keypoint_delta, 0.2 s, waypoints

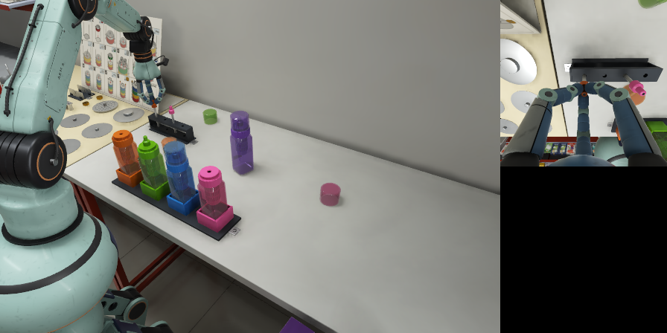R -377 550 1180, -1 100 0, 40 0 -91, 6, tips 0 -9 146, 10 5 146, -10 5 146. Base. Camera 671, -3 59 81, 100 5 0

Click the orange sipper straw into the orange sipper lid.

R500500500502500495498500505t500512493i484491490m516491490
